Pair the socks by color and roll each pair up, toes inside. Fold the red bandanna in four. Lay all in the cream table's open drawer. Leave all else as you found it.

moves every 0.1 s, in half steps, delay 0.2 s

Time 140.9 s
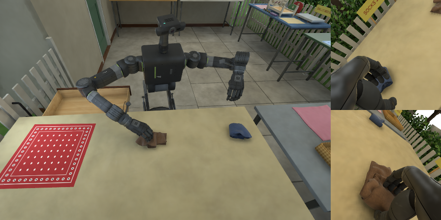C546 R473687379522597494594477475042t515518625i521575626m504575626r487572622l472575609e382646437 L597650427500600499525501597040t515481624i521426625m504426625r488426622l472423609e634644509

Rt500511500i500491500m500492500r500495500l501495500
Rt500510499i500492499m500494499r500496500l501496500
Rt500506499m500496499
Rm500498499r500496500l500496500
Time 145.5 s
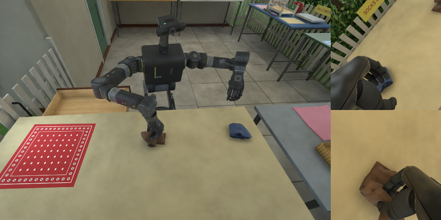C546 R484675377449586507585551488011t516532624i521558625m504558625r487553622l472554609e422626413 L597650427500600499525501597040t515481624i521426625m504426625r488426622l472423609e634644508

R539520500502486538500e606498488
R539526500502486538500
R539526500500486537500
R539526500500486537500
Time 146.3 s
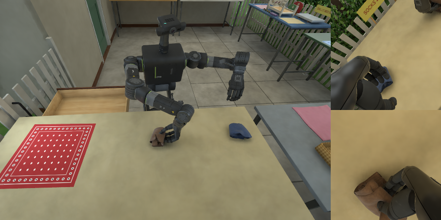C546 R499681376415553497553585502011t516532624i521558625m504558625r487553622l472554609e460627412 L598650427500600499524501597040t515481624i521426625m504426625r488426622l472423609e634644508

R497500501500500500500
hold
hold
hold
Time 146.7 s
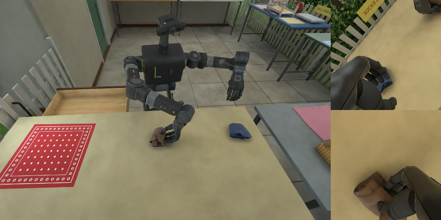C546 R498681376415553497553585502011t516532624i521558625m504558625r487553622l472554609e460627412 L597650427500600499525501597040t515481624i521426625m504426625r488426622l472423609e634644508

Lt500503500i500497500m500497500r500496500l500497500
Rt499499500i500503500m500503501r500505500l499505500 Lt500508500i500492500m500491500r500491500l501495500
Rt499493500i500510500m500510501r500512500l499512501 Lt500508500l501495500
Rt499490500i500514500m500513500r501516500l500518500 Ll500495500
Rt500491500m500511500r501510499l501513500 Ll500496500
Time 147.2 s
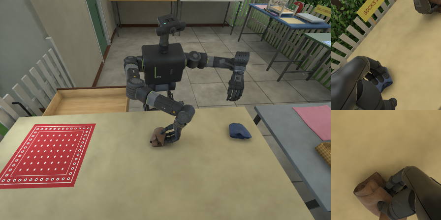C546 R498681376415553497553585502017t515530625i521561625m504562626r487558622l471560610e460627412 L597650427500600499524501597053t515487624i521419625m504419625r488418622l473419609e634644508

Rr500509500l501508499
Rl501504499
hold
R501496503
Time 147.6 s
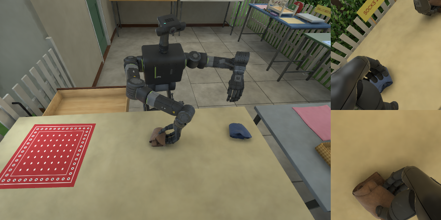C546 R498681376415553497553585502036t515522624i521572625m504572625r488570622l472573609e460627412 L597650427500600499525501597057t515489624i521418625m504417625r488417622l473415609e634644508

R514494503501500498500
R526490504500500496500
R533488503500500496500
R532484502500500494500
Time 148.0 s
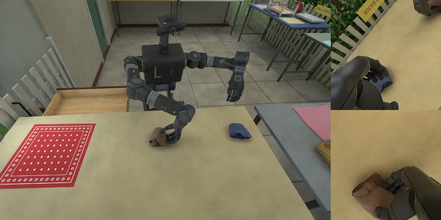C546 R500681376416554497554584503036t515521624i521572625m504573625r487572622l473575609e463627413 L597650427500600499525501597057t515489624i521418625m504417625r488417622l473415609e634644508

R518462503501500481500
R501440503499500470500 L496498500
R487430501500500463500 L485496494501498498500
R484434502502500462500 L472498484503496499500
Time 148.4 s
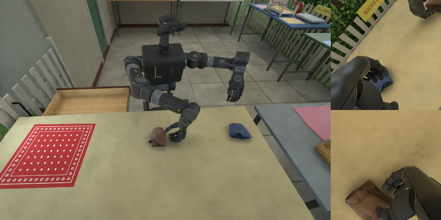C546 R506674377423564497564577503036t515521624i521572625m504573625r487573622l473575609e461624413 L597650426500600499524501597057t515489624i521418625m504417625r488417622l473415609e634644508

R483448500503500467500 L446504463502494501500
R481462499501500470500 L421508445502490501500
R478470500500500472500 L407508435503488499500
R476470501500502472500 L403506436503488499500
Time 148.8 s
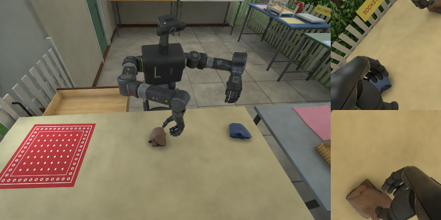C546 R504664377439579497579561504036t515521624i521572625m504573625r487573622l473575609e447621412 L590651421500600500521500598057t515489624i521418625m504417625r488417622l473415609e631648493

R472472500501506475500 L410506440503490499500
R466474493500512478500 L414506445503490499500
R453482483498522484500 L429506452503490499500
R443488475494534489500 L438504460502492501500
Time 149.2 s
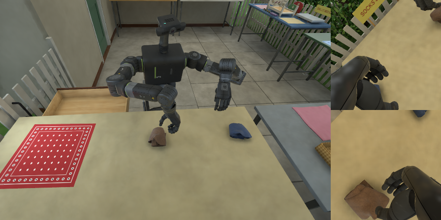C546 R499659376457590499590543500036t515521624i521572625m504573625r487573622l473575609e434621412 L569653406500600504512496599057t515489624i521418625m504417625r488417622l473415609e621649470

R438490473494538493500 L445504465500494500500
R438488473494538493500 L445504465500494500500
R438490473494538493500 L446504463500494500500
R436490470494540493500 L446504463503494499500
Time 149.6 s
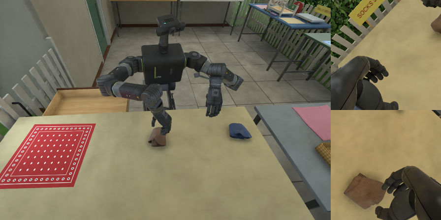C546 R489657371463593505590537479036t515521624i521572625m504573625r487573622l473575609e422622414 L558655399500600505507495600057t515489624i521418625m504417625r488417622l473415609e612649458

R438490473494540493500 L448504464503494499500e457488457
R438488473492538493500e454498518 L448502464500492500500
R438490473492538493500 L447502466500492500500
R438490473492538493500 L445502465500494500500
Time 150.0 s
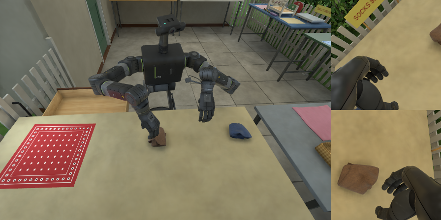C546 R476655365470595511582531452036t515521624i521572625m504573625r487573622l473575609e411623417 L547656390500600507503493600057t515489624i521418625m504417625r488417622l473415609e602647448

R438500473494540493500 L445506465502494501500
R439506474494540493500 L448504464502494501500
R439508474494538493500 L448504464500492500500
R438508473494538493500 L448504464500492500500
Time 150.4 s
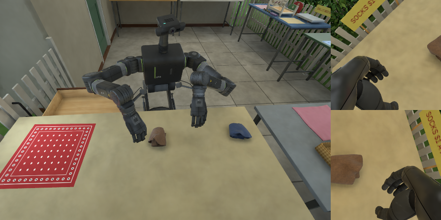C546 R463655358479597514567524429036t515521624i521572625m504573625r487573622l473575609e403624421 L536657383500600508498492600057t515489624i521418625m504417625r488417622l473415609e591645441

R439506474494538493500e471504519 L448504464500494500500e448482475
R439506476494540493500 L448504464500494500500e451468478
R441506476491538494500 L449502465500494500500e449470482
R441506475491538494500 L449502465502492501500e440478483
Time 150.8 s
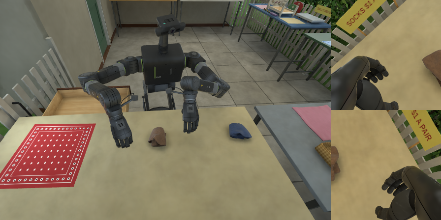C546 R450657352488598514545518413036t515521624i521572625m504573625r487573622l473575609e396625425 L524658374500600509493491599057t515489624i521418625m504417625r488417622l473415609e580641436

R439508474494540493500 L449504465502492501500
R445508476494536493500 L452502468500494500500
R465504486495524496500 L471502480
L491498496
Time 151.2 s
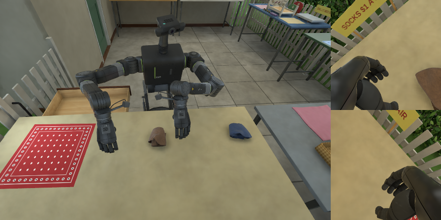C546 R438659346497599512519513403036t515521624i521572625m504573625r487573622l473575609e391627428 L513660366499599511487489599057t515489624i521418625m504417625r488417622l473415609e567637432

hold
hold
hold
hold
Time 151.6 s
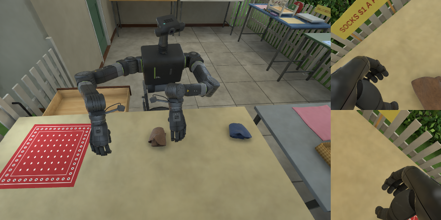C546 R435660345499599511513511401036t515521624i521572625m504573625r487573622l473575609e391627429 L511660365499599511487489599057t515489624i521418625m504417625r488417622l473415609e565636432

hold
R501496503 B493497497
R501496503 B479491491
L497494507 B465485485
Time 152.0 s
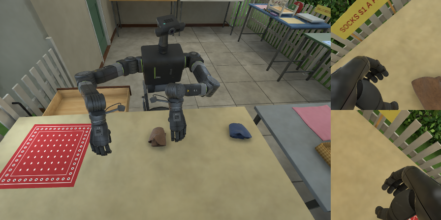C546 R435660345499599511513511401036t515521624i521572625m504573625r487573622l473575609e390627430 L510660364499599511487489599057t515489624i521418625m504417625r488417622l473415609e564636432

B455480481
B450478478
B448478478
B452479479
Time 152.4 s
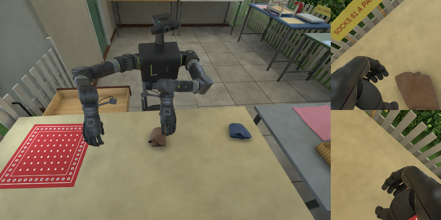C546 R416659363499599510508510401036t515521624i521572625m504573625r487573622l473575609e374627453 L493659379499599510492490599057t515489624i521418625m504417625r488417622l473415609e549636445

B460482483
B471488487
B485494493
B496495497
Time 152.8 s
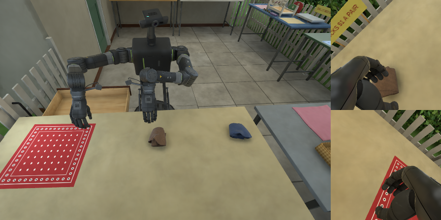C546 R394659387500599510502510401036t515521624i521572625m504573625r487573622l473575609e361627474 L472659398500599510498490599057t515489624i521418625m504417625r488417622l473415609e534636458

B499489498
B498479496
B495468493
B493459491
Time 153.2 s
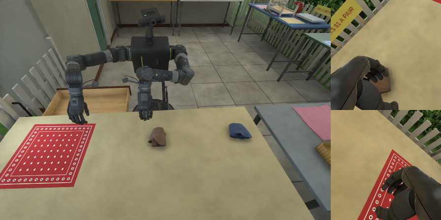C546 R390660387499599511501511401036t515521624i521572625m504573625r487573622l473575609e355627476 L467661397500599511499489599057t515489624i521418625m504417625r488417622l473415609e528637459

B491453490
B490447489
B490443488
B490441487
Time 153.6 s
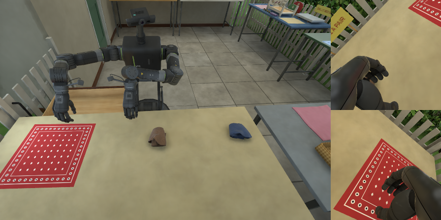C546 R367660392500599511498511401036t515521624i521572625m504573625r487573622l473575609e332627483 L444660401500599511501489599057t515489624i521418625m504417625r488417622l473415609e505636459

B490441486
B490443487
B491447488
B492453490
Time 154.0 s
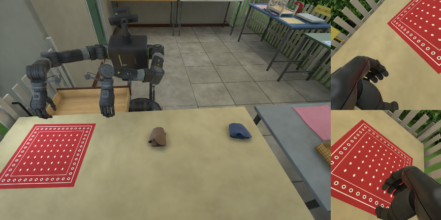C546 R334660399501599511494511401036t515521624i521572625m504573625r487573622l473575609e303627491 L412660404501599511505489599057t515489624i521418625m504417625r488417622l473415609e475636461

L508498501 B493458491
B494467493
B495476494
B497486497
